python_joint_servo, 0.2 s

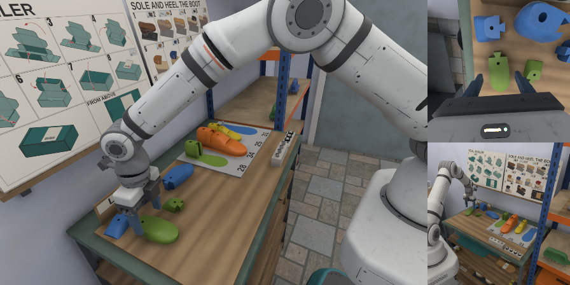R joints -40 49 79 0 52 16, 549 414 68, 0 0 -100, 41 -91 0, 71. Torso joints 482. Base. Camera 145 565 501, 61 -61 -51, -73 -68 -7
arm.servo_j([-0.701, 0.847, 1.384, 0.005, 0.909, 0.277])
arm.gripper.move(0.071)
torso.move(0.482)
base.move(0.000, 0.000, 0.000)

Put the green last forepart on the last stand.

arm.servo_j([-0.701, 0.858, 1.385, 0.005, 0.898, 0.277])
